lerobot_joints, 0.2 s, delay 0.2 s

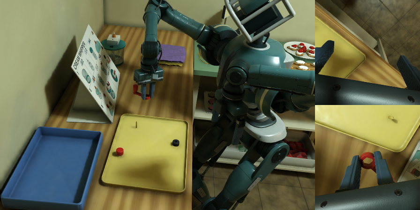R joints 120 36 -114 111 -70 76 -28, 415 -133 982, 1 1 -100, 100 8 1, 24. L joints -9 126 31 125 -50 84 -135, 317 270 1089, 0 0 -100, 0 100 0, 110. Torso joints 353. Base. Camera 888 940 1758, -36 -74 -57, -92 39 7
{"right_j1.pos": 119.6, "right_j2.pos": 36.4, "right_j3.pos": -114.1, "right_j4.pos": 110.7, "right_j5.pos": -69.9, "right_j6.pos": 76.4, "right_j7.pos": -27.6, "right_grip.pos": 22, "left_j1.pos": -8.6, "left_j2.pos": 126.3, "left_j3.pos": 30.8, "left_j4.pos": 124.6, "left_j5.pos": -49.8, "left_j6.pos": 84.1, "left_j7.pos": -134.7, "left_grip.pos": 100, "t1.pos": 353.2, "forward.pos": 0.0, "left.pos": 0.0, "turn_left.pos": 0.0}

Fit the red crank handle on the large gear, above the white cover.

{"right_j1.pos": 127.3, "right_j2.pos": 55.6, "right_j3.pos": -118.2, "right_j4.pos": 113.1, "right_j5.pos": -70.4, "right_j6.pos": 85.5, "right_j7.pos": -28.5, "right_grip.pos": 0, "left_j1.pos": -8.7, "left_j2.pos": 126.3, "left_j3.pos": 30.7, "left_j4.pos": 124.8, "left_j5.pos": -50.0, "left_j6.pos": 83.9, "left_j7.pos": -134.6, "left_grip.pos": 100, "t1.pos": 354.9, "forward.pos": -0.2, "left.pos": 0.0, "turn_left.pos": 0.0}
